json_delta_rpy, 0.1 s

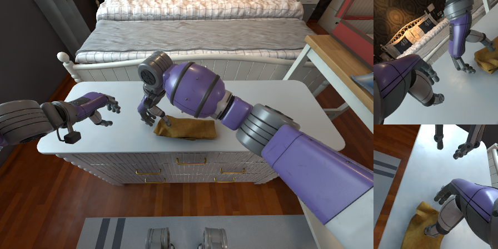R 504 103 208, -13 -35 -93, 31 87 -38, 66, tips 15 6 124, 21 87 125, 4 87 125, -13 87 122. L 496 253 258, 24 -9 -97, -91 32 -26, 31, tips 15 -24 124, 21 -70 125, 4 -70 125, -12 -71 122. Base. Head 0 56. Camera 197 0 651, 56 0 -83, 0 -100 0

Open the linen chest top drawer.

{"right": {"position": {"x": 0.0, "y": 1.0, "z": 3.0}, "grip": 0.69}}
